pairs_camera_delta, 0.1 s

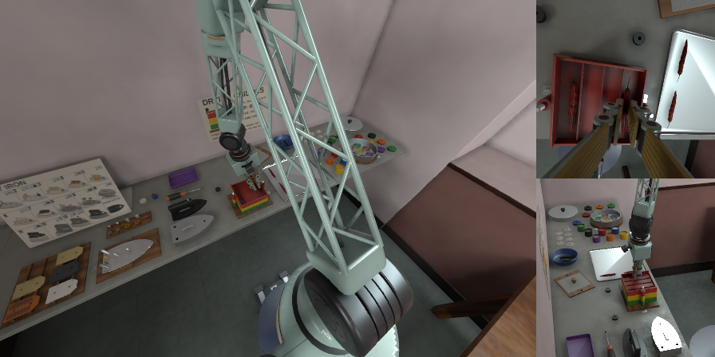R -65 33 933, 19 57 80, 86 -48 14, 11. Base. Head -28 49. Camera 838, 0 -66 -75

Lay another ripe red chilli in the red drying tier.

position x=+1 y=+1 z=+1 rotation rx=+0.0 ry=-0.3 rz=+0.2 grip=-2 | base forward=+0 left=+0 turn_left=+0.0 | head pan=+0.1 tilt=-0.1
